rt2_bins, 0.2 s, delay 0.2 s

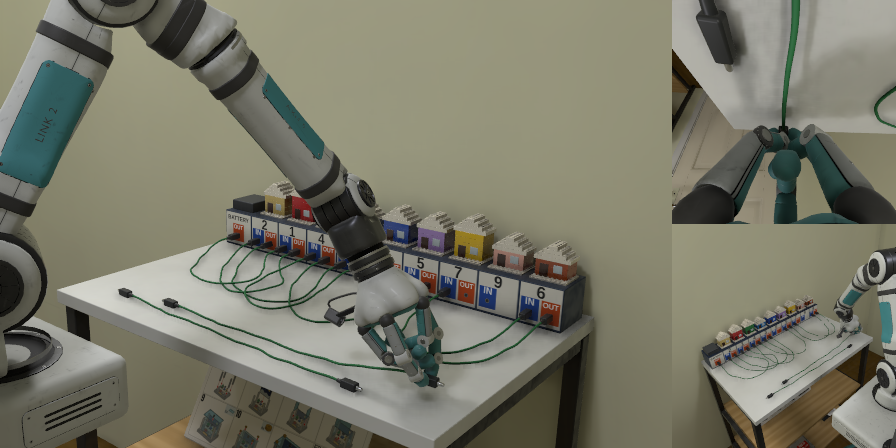R 471 -331 33, 5 -53 -85, 65 -63 43, 16, tips 0 14 125, -14 8 107, 8 7 143, 16 -19 81, -10 -6 143. Base. Camera -357 -831 504, 76 60 -27, 62 -78 2

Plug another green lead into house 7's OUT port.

0 166 146 129 127 128 176 217 128 128 128 128 128 128 128 128 128 128 128 128 128 128 128 128 128 128
